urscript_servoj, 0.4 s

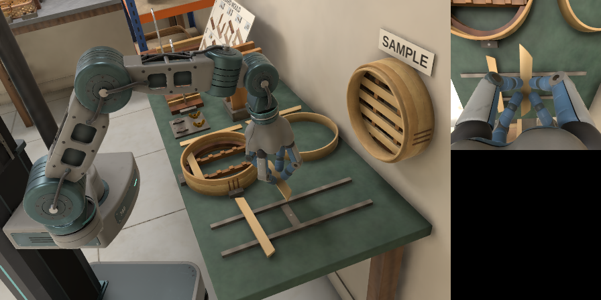R joints 62 -82 31 79 0 66 41, 575 14 104, 6 2 -100, 94 -35 5, 23, tips 0 -21 156, 21 0 156, 0 21 156, -21 0 156. Torso joints 472. Base. Camera 624 -701 720, -17 79 -59, 98 11 -15
servoj([1.0804, -1.4324, 0.5389, 1.3818, 0.0005, 1.1518, 0.7087])
rq_move(219)
set_thumb([0.000, -0.021, 0.156])
set_index([0.021, 0.000, 0.156])
set_middle([0.000, 0.021, 0.156])
set_ring([-0.021, 0.000, 0.156])
set_torso([0.472])
set_base([0.000, 0.000, 0.0000])

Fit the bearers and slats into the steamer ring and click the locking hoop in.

servoj([1.1457, -1.7414, 0.4478, 1.5188, 0.0528, 1.0095, 0.9079])
rq_move(243)
set_thumb([0.000, -0.010, 0.151])
set_index([0.004, 0.000, 0.147])
set_middle([0.000, 0.003, 0.146])
set_ring([-0.003, 0.000, 0.146])
set_base([0.000, 0.000, 0.0002])
